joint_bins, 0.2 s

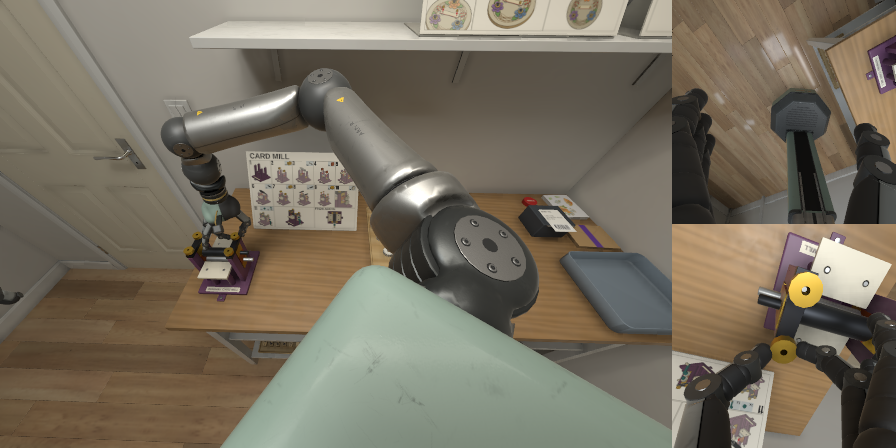R joints 103 34 -112 85 -74 11 84, 602 -227 179, 2 2 -100, 55 83 3, 20, tips 0 -20 145, 23 79 145, 0 18 146, -23 81 144. L joints 133 21 -130 83 -74 41 -126, 594 192 373, 0 0 -100, 0 -100 0, 126, tips 0 76 145, 23 -74 147, 0 -74 147, -23 -74 147. Torso joints 818. Base. Head -54 48. Camera 103 -64 702, 39 -54 -75, -81 -59 0

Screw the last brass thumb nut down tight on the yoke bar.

131 128 123 132 132 126 221 9 128 128 128 128 128 128 128 128 128 128 127 128 128 128 128 128 128 128 128 255 128 128 128 128 128 128 128 128 128 128 128 128 129 128 128 128 128 128
